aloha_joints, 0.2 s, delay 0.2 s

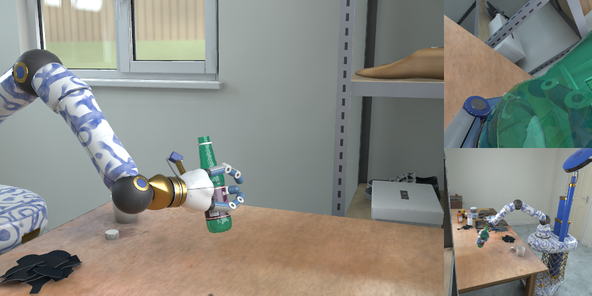R joints 6 56 -5 81 101 74 -67, 717 127 884, 47 87 -16, 85 -39 35, 10, tips 0 2 143, 18 11 148, -14 9 147. Torso joints 418. Camera 1057 -810 1174, -36 91 -20, 93 37 0
[0.107, 0.981, -0.095, 1.411, 1.756, 1.285, -1.171, 0.07, 0.000, 0.002, 0.143, 0.018, 0.011, 0.148, -0.014, 0.009, 0.147, 0.418]

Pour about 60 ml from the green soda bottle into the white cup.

[0.049, 0.890, -0.101, 1.582, 1.642, 1.356, -1.458, 0.06, 0.000, 0.013, 0.137, 0.014, 0.006, 0.146, -0.009, 0.002, 0.145, 0.418]
